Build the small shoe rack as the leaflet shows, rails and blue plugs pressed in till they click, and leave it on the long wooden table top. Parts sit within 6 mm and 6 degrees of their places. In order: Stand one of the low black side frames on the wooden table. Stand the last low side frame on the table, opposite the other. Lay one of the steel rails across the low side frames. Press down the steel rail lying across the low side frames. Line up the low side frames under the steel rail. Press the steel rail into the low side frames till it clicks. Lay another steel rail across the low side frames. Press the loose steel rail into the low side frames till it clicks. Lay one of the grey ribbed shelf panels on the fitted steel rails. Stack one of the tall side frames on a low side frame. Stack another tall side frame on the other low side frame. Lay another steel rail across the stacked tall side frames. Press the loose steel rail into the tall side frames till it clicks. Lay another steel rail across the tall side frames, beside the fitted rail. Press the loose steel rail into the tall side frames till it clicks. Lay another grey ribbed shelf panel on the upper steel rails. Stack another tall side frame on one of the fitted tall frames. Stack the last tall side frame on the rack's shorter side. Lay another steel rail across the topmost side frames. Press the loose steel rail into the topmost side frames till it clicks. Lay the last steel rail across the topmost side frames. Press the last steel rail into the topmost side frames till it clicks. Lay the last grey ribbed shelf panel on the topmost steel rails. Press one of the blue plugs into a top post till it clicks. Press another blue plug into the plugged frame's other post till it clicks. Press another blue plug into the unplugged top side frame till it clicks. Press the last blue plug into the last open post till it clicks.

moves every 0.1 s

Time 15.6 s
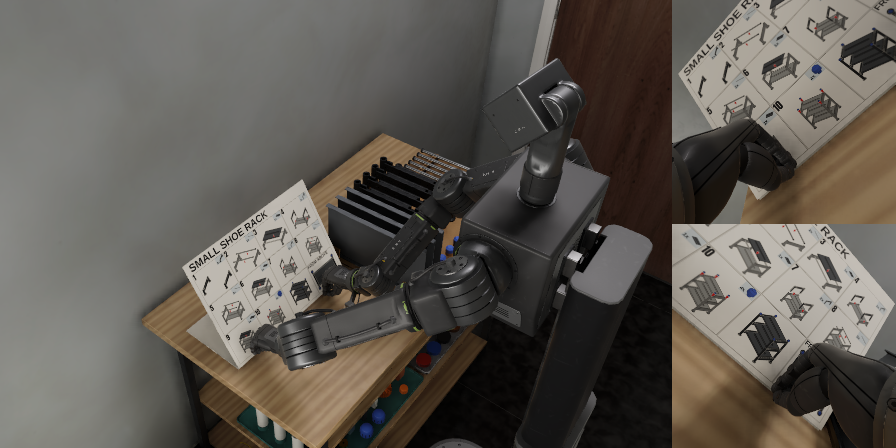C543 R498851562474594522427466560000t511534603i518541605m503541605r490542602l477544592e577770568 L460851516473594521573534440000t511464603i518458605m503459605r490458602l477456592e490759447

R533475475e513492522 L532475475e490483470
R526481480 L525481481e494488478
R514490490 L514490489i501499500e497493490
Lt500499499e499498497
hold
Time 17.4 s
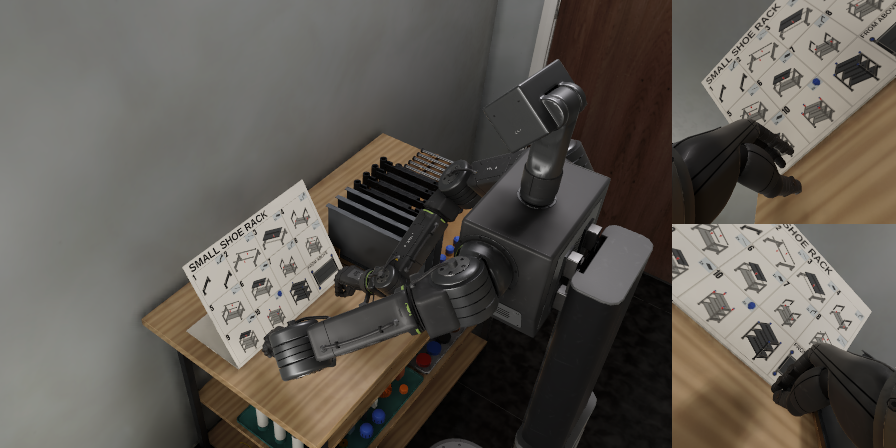C543 R505845556474594522427466560000t512534603i518541605m503541605r490542602l477544592e580768574 L468845510474594521573534440042t510489607i522430609m502438609r492470585l482465584e488754439

Lm503470498r501499465l503508464
Lt502516496i498487496r499495480l500499475
Lm501490497r499497493l498496488
Lt501502499m500494498r499499497l499498496
Ll499499497
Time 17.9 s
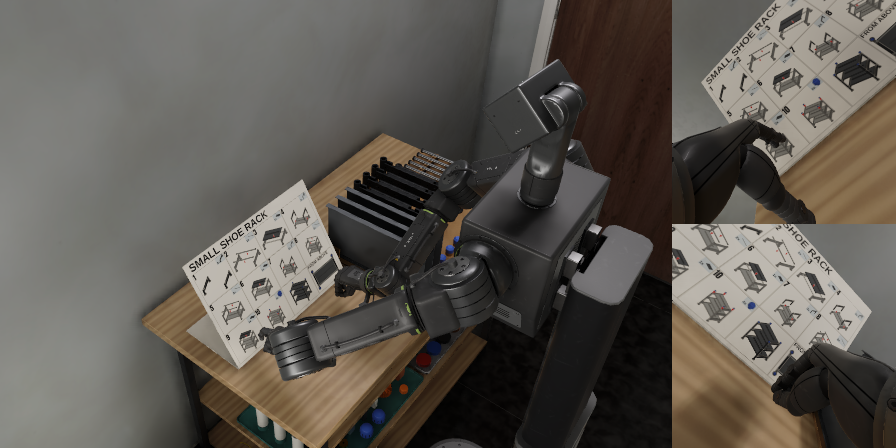C543 R505845556474594522427466560000t512534603i518541605m503541605r490542602l477544592e580768574 L468845510474594521573534440081t512511603i520414605m505411605r492466556l482467551e488754439

Ri501500500 Lt501499501i500497499
Rt500499500i501504501m500501500
Rt500490502i502514503m500508502r500497498l501498499
Rt499472503i502531503m499525504r502487482l506491492
Rt500463502i503545499m501541502r503487464l508485475
Rt501464498i501535497m502539498r502494461l505490464
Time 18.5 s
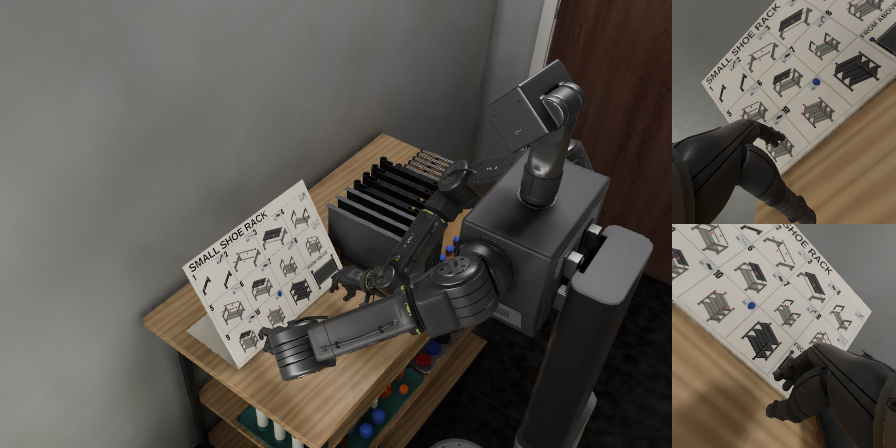C543 R505845556474594522427466560041t511512607i521567609m503563609r492529584l483534583e580768574 L468845510474594521573534440081t512510603i520411604m505411605r491466555l482467550e488754439

Rr500505472l500498470
Rt501488497i499509497m501512497r499505488l499503483
hold
Rm500502500l500500498
R501498500t500501501i500501500m500499500r500501499l500501498
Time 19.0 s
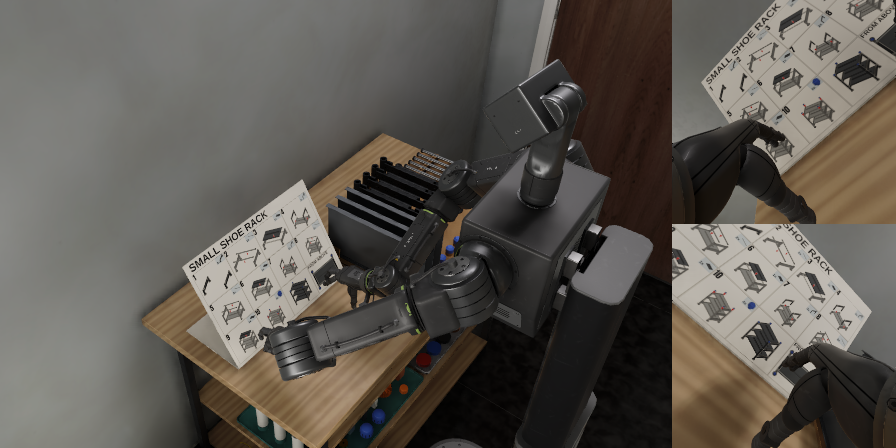C543 R505845556474594522427466560081t512489603i520586605m505590605r492533556l482532552e580768574 L468845510474594521573534440081t512510603i520411604m505411605r491466555l482467550e488754439

R502482501497504500500t500507502i500495500m500493500 L501489500
R503460504493510499500t500512502i500490500m500488500e502483517 L501475500
R506441510489515499500t500513501i500490499m500488500e506474527 L501462500
R509433516487517499500i500491499m500488500e508465533 L502457500
R514435524485517500500i500489500m500488500e507451538 L502466500
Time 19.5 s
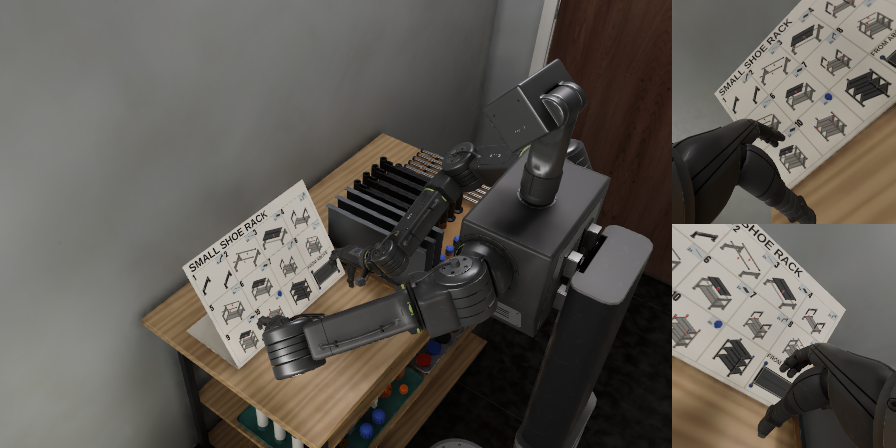C543 R507827560477596514438475574058t512503607i520573605m505574605r492534555l482533551e582761581 L468833510473594521573534441081t512510603i520411604m505411605r491466555l482467550e485748435

R518439532485517500500t501502499i500488500m500488500e509442539 L501480500
R523446541486518500500t500503498i500495500m500493500e515441537
R527454547488520500500t500508499i500495500m500495500e523448532 L501498500
R530463551490522500500t500511500i500498500m500497500e528455527
R532471553492524501500t500502500e529463521
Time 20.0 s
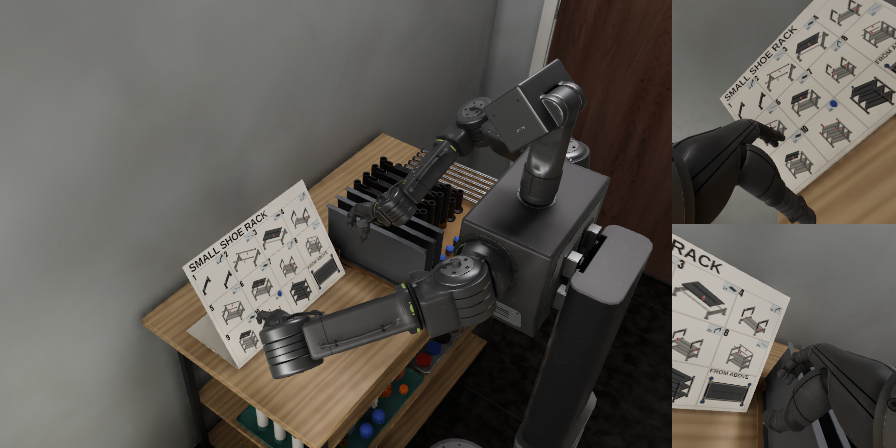C543 R517807577478597502462489592038t513512605i520563605m505563605r492534555l482533551e590738596 L468830510474594521573534440081t512510603i520411604m505411605r491466555l482467550e484745433

R532478554494524500500t501514499i499492499m500491498r500500499l500500498e530471517
R532484554495525500500t500502500i500499500m500499500r499500500l500500499e525471513
R531489554497525499500t500507499i500497499m500497499r499500500e519468510
R531492554497525499500t500499500i501504500m500504501r500500501l500500501e516472507
R531495553498525499500t500499500e519482506
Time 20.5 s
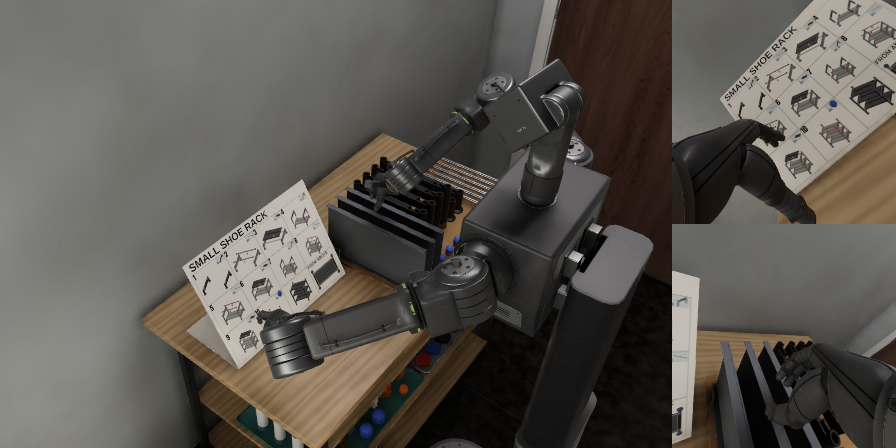C543 R530801600478598503496496600030t513518604i520560605m505560605r491534555l482533550e601725602 L468830510474594521573534440081t512510603i520411604m505411605r491466555l482467550e484745433

R531496553498525499500i500503501e521492505
R531497552498525499500e519494504
R530498552498525499500e513490503
R530499551498525499500e510491502
R529500551499525499500
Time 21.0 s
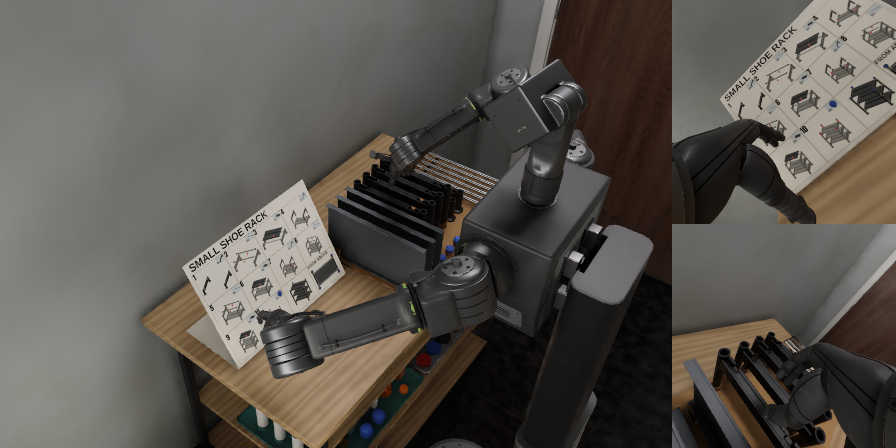C543 R543800622481598507532499595033t513517604i520562606m505562605r492534556l482533550e609721604 L468830510474594521573534440081t512510603i520411604m505411605r491466555l482467550e484745433

R528503547499524498500
R526507543499522498500
R521511534499519499500
R515513524500515499500
R508511513500509499500
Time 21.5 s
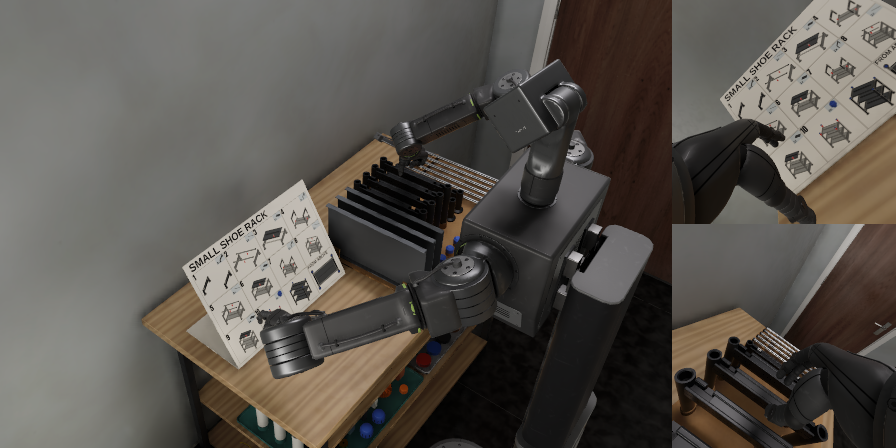C543 R552804638486598510558500581033t513517604i520562606m505562605r492534556l482533550e610724604 L468830510473594521573534440081t512510603i520411604m505411605r491466555l482467550e484745433

R504506505
hold
hold
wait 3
R500499499 L499500499
hold
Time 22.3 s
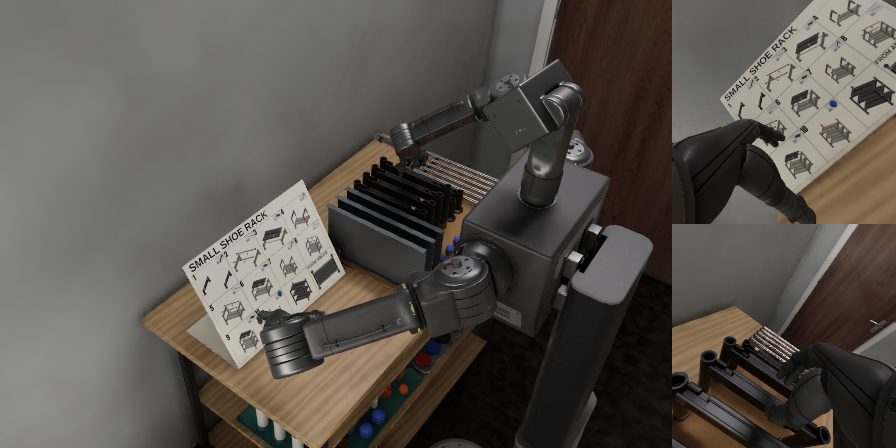C543 R552806639486599510560500580033t513517604i520562606m505562605r492534556l482533550e609725604 L468830510473594521573534440081t512510603i520411604m505411605r491466555l482467550e484745433

hold
hold
hold
B500495500
B500484501
B500469502
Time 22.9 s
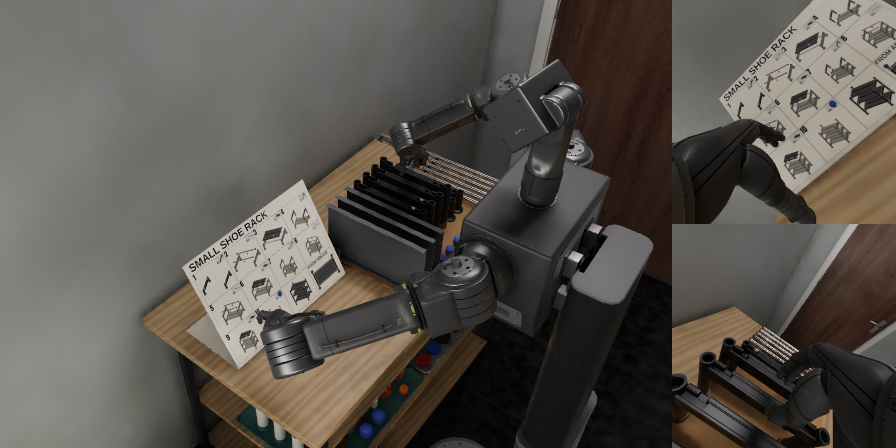C543 R553805640487599511559499580033t513517604i520562606m505562605r492534556l482533550e611725606 L468830511474594522573534441081t512510603i520411604m505411605r491466555l482467550e486745435

B500456502
B500447502
B500443502
B500445503
B500451502
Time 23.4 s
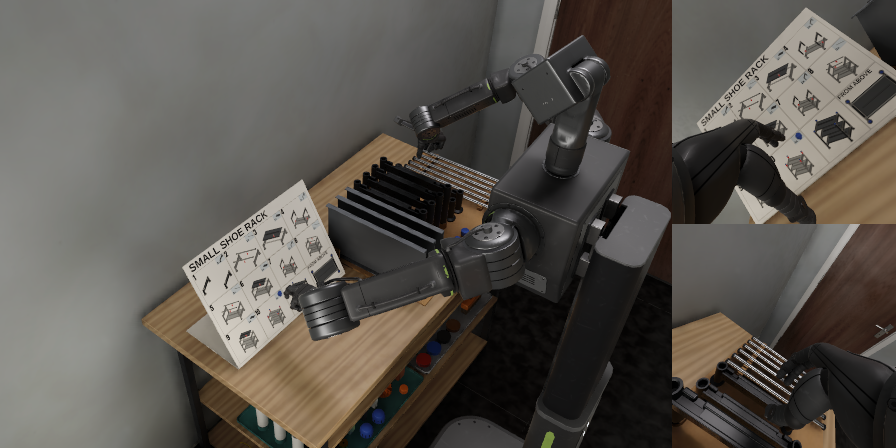C543 R568806662486599510559500581033t513517604i520562606m505562605r492534556l482533550e625725627 L485830532473594521573534441081t512510603i520411604m505411605r491466555l482467550e501745454

L498500496501500500500 B500461502
L498500496 B500474501
hold
hold
hold
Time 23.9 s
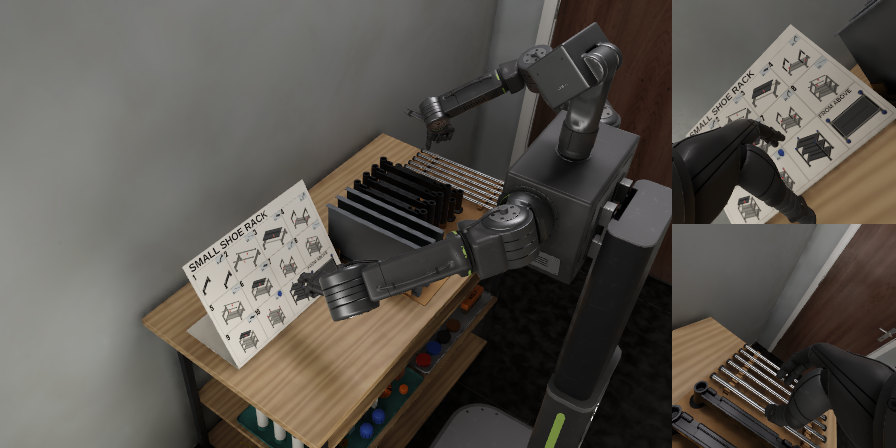C543 R574806671486599510559500581033t513517604i520562606m505562605r492534556l482533550e631725636 L491830540473594521573534441081t512510603i520411604m505411605r491466555l482467550e509745463

hold
hold
R503501502
hold
hold
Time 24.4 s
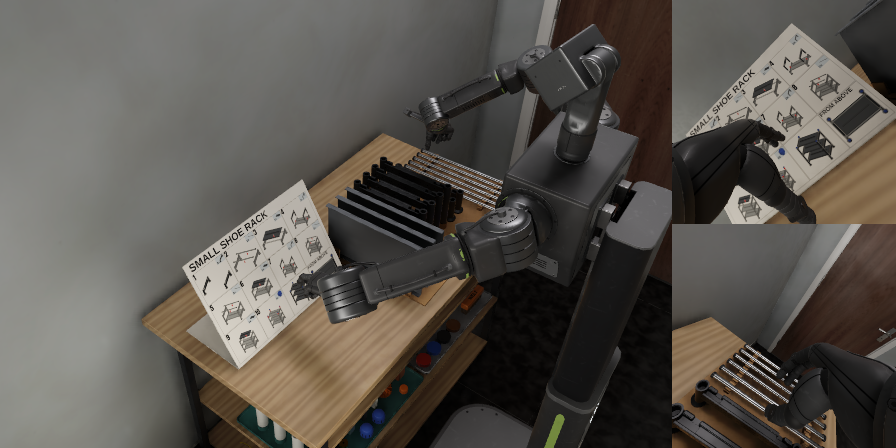C543 R574806670486599510559500581033t513517604i520562606m505562605r492534556l482533550e631725636 L491830540473594521573534441081t512510603i520411604m505411605r491466555l482467550e508745463

hold
hold
hold
hold
R501503500
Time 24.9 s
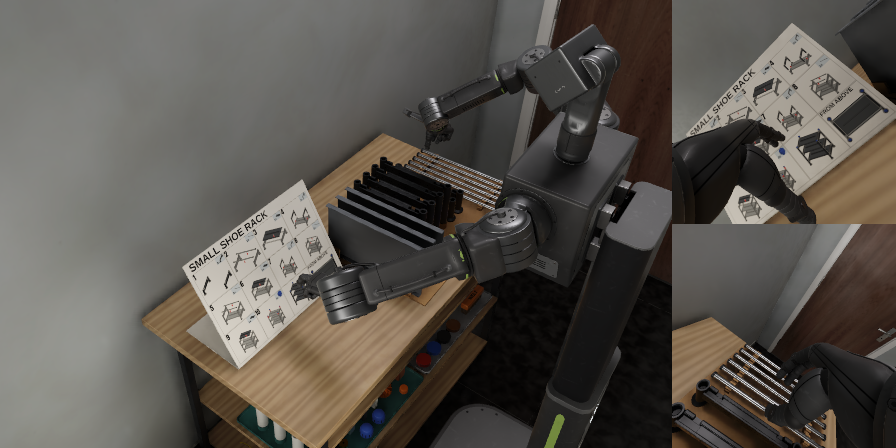C543 R574806670486599510558500581033t513517604i520562606m505562605r492534556l482533550e631725636 L491830540473594521573534441081t512510603i520411604m505411605r491466555l482467550e508745463

R501519499
R501537498
R501551498
R501553498e480530491
R502547498e481527491
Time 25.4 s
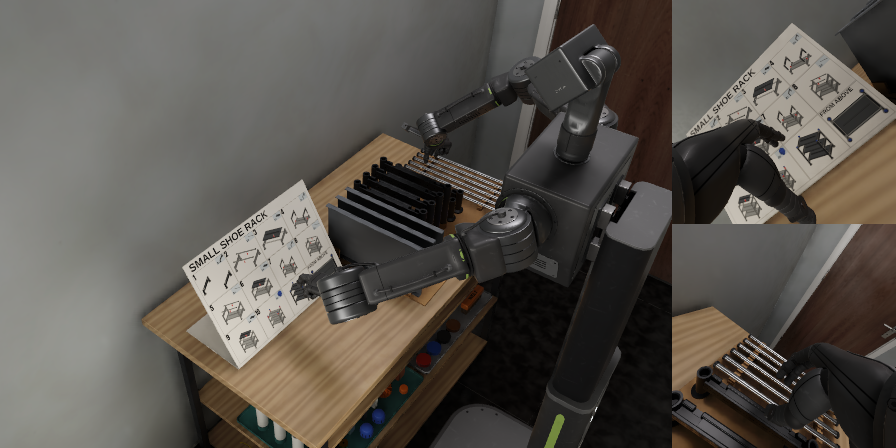C543 R574820670487599510559500581033t513517604i520562606m505562605r492534556l482533550e626733634 L491830540473594521573534441081t512510603i520411604m505411605r491466555l482467550e508745463

R502538498e484522491
R502523498
R501511499500500501500
R501502499
hold
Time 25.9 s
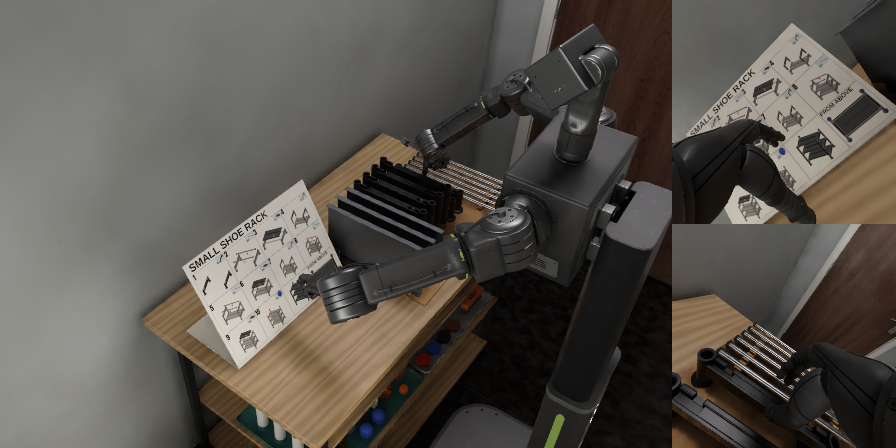C543 R574831670486599510559500581033t513517604i520562606m505562605r492534556l482533550e622739632 L491830540473594521573534441081t512510603i520411604m505411605r491466555l482467550e508745463

hold
R501506500501501500500
R502513500
R502517500
R501516499
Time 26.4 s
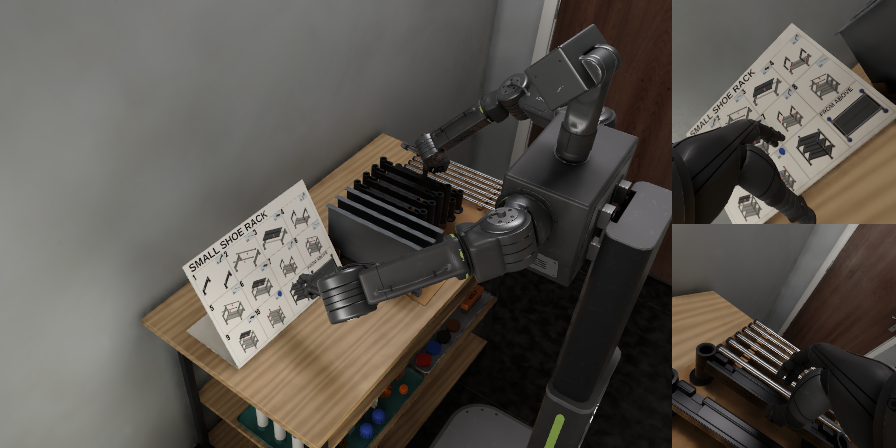C543 R574835670486598510559500581033t513517604i520562606m505562605r492534556l482533550e621741631 L491830540473594521573534441081t512510603i520411604m505411605r491466555l482467550e508745463

R501514499
R501512499
R501511499
R501509499
hold
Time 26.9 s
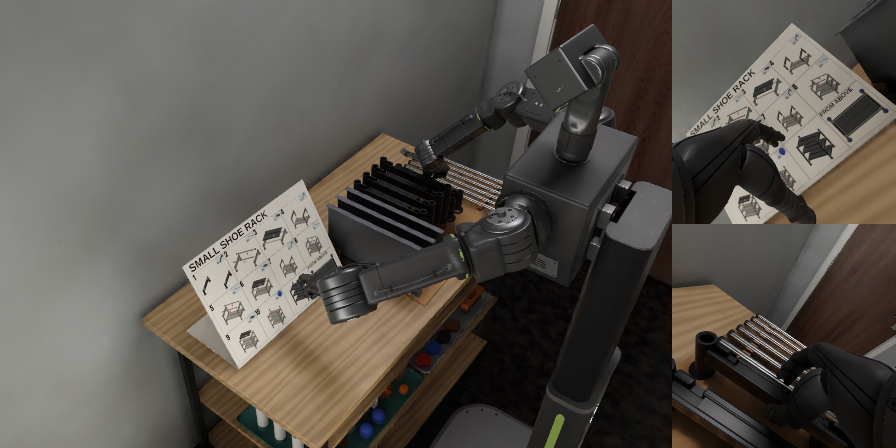C543 R574840670486598511559500580033t513517604i520562606m505562605r492534556l482533550e619746629 L491830540473594521573534441081t512510603i520411604m505411605r491466555l482467550e508745463

hold
hold
hold
Rt501512500i498490500m499491500
hold
hold
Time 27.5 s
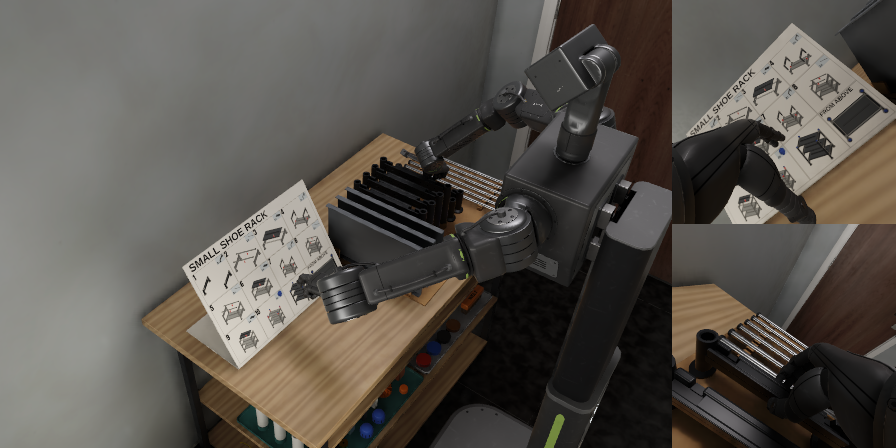C543 R574840670486598511559500580018t513525605i518555606m504555606r492534556l482533550e619746628 L491830540473594521573534441081t512510603i520411604m505411605r491466555l482467550e508745463

Rt500505500m499497500
Rt501508499i499495499m499497499
Rt501511498i499493498m499496498
Rt501514497i499491497m499495498
Rt501516496i499490497m500494498
Rt501518495i500489496m501493498
Rt502520493i500488495m502493497
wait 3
R501495500
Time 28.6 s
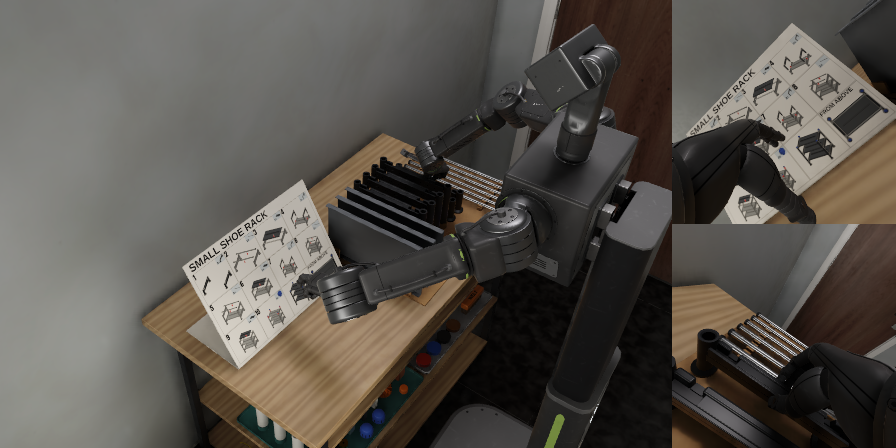C543 R574840670486598511559500580015t513527605i518554605m504554605r492534556l482533550e619746628 L491830540473594521573534441081t512510603i520411604m505411605r491466555l482467550e508745463

R501490500
R501484500
R501479499
R501472499e507481508
R500468499e509479508
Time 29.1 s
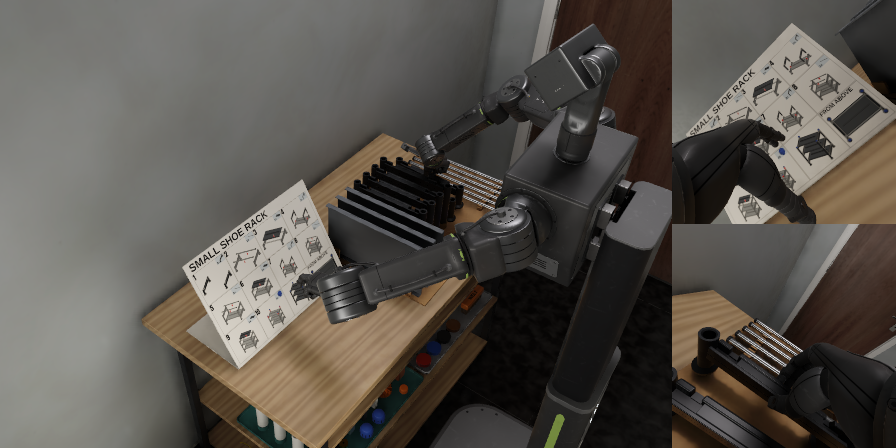C543 R574834670486598511559500581015t513527605i518554605m504554605r492534556l482533550e622742631 L491830540473594521573534441081t512510603i520411604m505411605r491466555l482467550e508745463

R501475499e505484506
hold
hold
hold
hold
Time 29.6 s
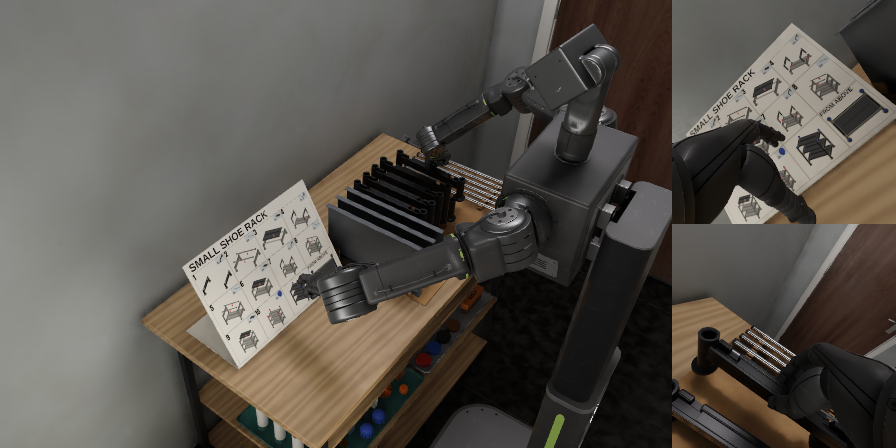C543 R574828670486598511559500580015t513527605i518554605m504554605r492534556l482533550e623737632 L491830540473594521573534441081t512510603i520411604m505411605r491466555l482467550e508745463

R500475497500498500500 L501476499500504500500
R499451494500496500500 L501452499499507500500e497473475
R497432488500491500500 L500432499499510500500e498463466
R495429481500487500500e526461509 L501428499499511500500e500459467
R492434475499482500500e524465506 L501427499499511500500e502457469
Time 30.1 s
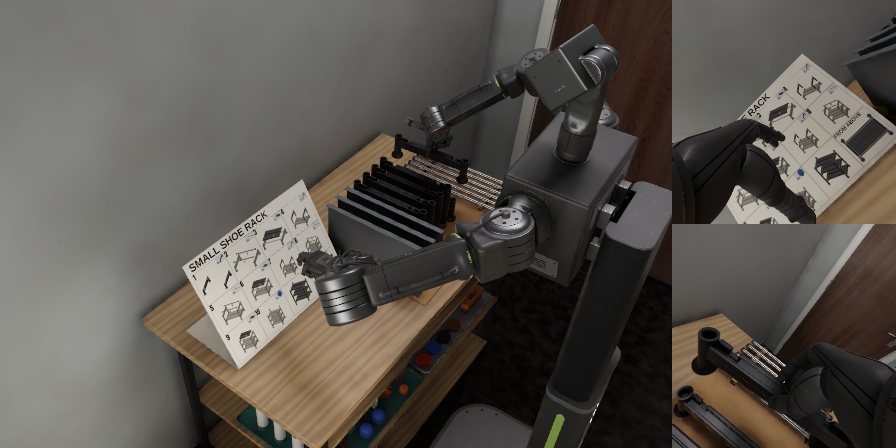C543 R573807666485598509550500586015t514527605i518554605m504554605r492534556l482533550e631727636 L491809540475594523567534433081t512510603i520411604m505411605r491466555l482467550e508734453

R489442470499478500500e522470504 L500427499499511500500e504456473
R488452468499476500500e519477502 L500427499498511500500e507462472
R487460466500475500500e517481501 L500427499498511500500e512466472
R488467466500474500500e512485500 L500427498498512500500e513469473
R488472465499474499500 L500427496499512500500e514471475
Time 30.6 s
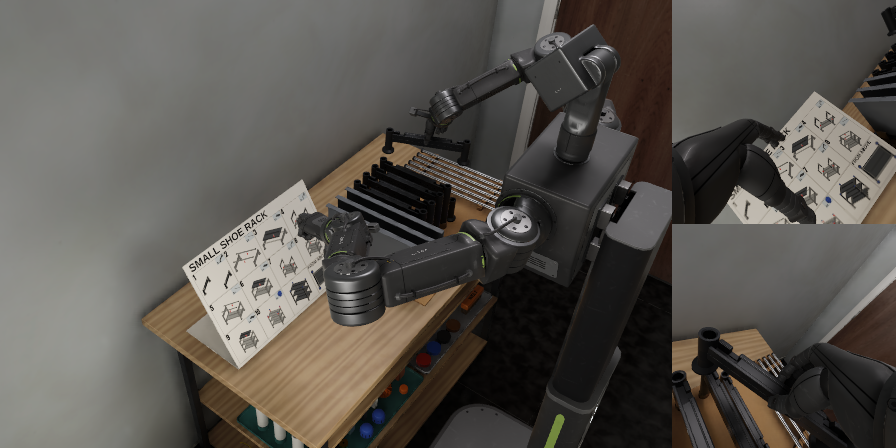C543 R567789652483598503517500599015t514527605i518554605m504554605r492534556l482533550e640717637 L490779539479595524555532423081t512510603i520411604m505411605r491466555l482467550e511718441

R488477465499474499500 L499428491499511501500e517477472
R487480465499474500500 L498431486499511501500e519481471
R487484466499474500500 L497439479499510500500
R487486466499475500500 L495447472499510500500
R487488466499475500500 L494459464499509500500
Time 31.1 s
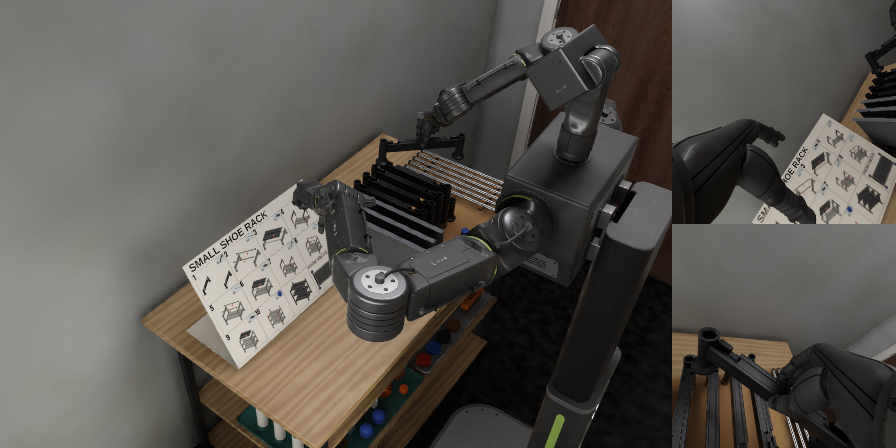C543 R561781638484599496480501598015t514527605i518554605m504554605r492534556l482533550e642713636 L489752532482595525542531415081t512510603i520411604m505411605r491466555l482467550e519711428

R487490466500475500500 L492470457499509500500
R487491466500474500500 L491483449499509500500
R487493466500474500500 L490494443499509500500
R487494466499474500500e494494499 L489507438499510501500
R488495466499474500500 L488516435499510501500
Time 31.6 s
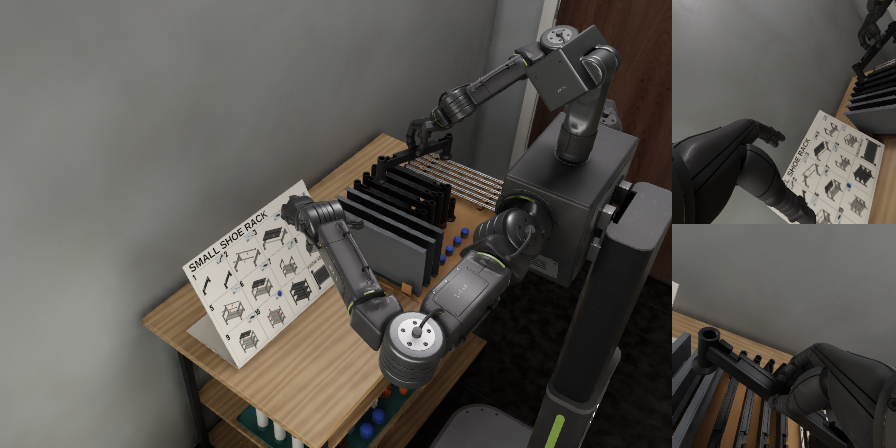C543 R555778623487599490445501583015t514527605i518554605m504554605r492534556l482533550e641712636 L485748510484595526530530410081t512510603i520411604m505411605r491466555l482467550e532722414

R488496466499475500500 L488525434498511501500
R488497466500475500500 L489530435498510500500
R487498467500475500500 L489534437498509500500
R487498467499474500500 L489536438498506500500
R487499467499474500500e484494498 L489538439499504500500
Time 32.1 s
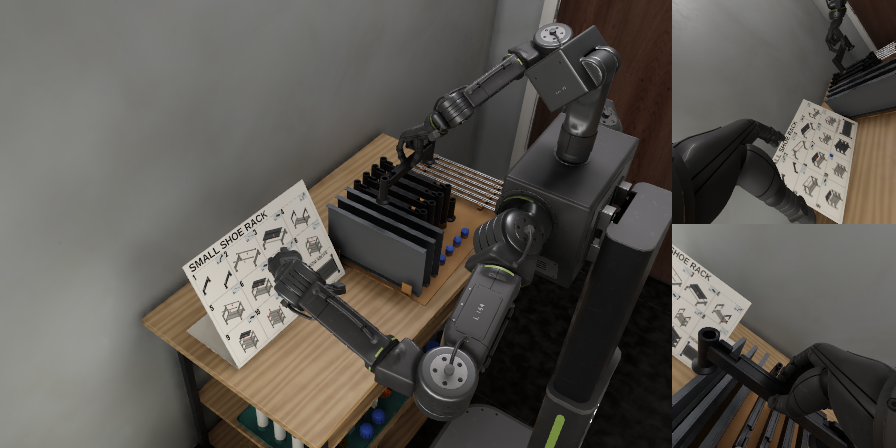C543 R549777609492599486418502557015t514527605i518554605m504554605r492534556l482533550e637710636 L479761483487595527518529406081t512510603i520411604m505411605r491466555l482467550e546734407

R487500466499474500500e481493497 L490540439
R488501466500475500500 L490541439
R488502466500475500500 L491541439e512515499
R488503466500475500500 L491541440e507514501
R487504467499474500500 L491542442
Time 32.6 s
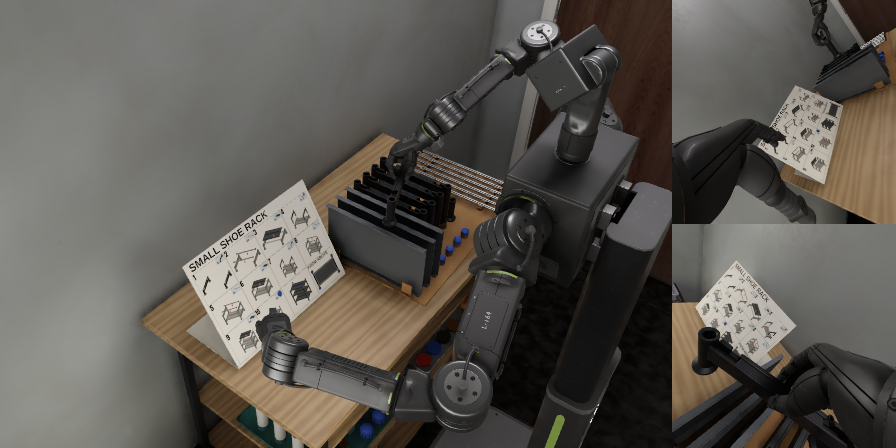C543 R544778594498599485403502523015t514527605i518554605m504554605r492534556l482533550e628708634 L475778458487595528517530406081t512510603i520411604m505411605r491466555l482467550e553740405

R487506467499475500500 L491543444
R487507467499475500500 L492542447
R488508467500475500500 L493540454
R488510467500474500500e466494486 L495537463
R488512466500474500500e464495484 L497528475
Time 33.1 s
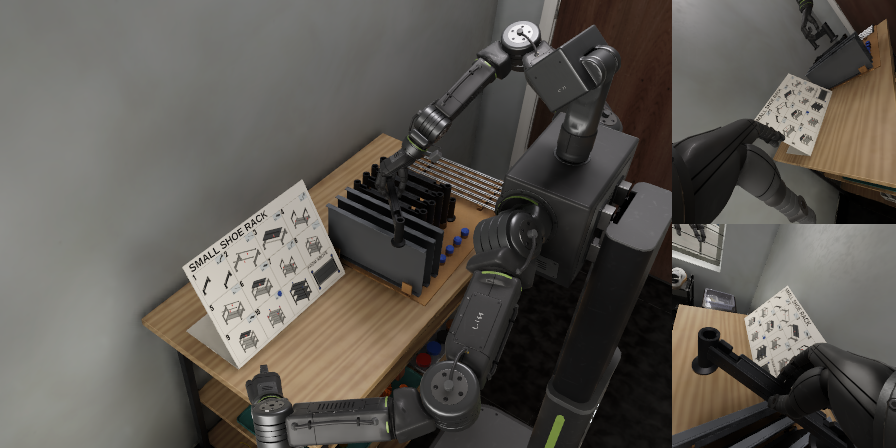C543 R538782580505599485401503485015t514527605i518554605m504554605r492534556l482533550e616706630 L471796439488595528517530406081t512510603i520411604m505411605r491466555l482467550e550743408

R487515466500475500500e462498482 L499518485
R487517466500475501500e463505482 L500508493
R488521466500475501500
R488526466500475501500
R489531466500475500500
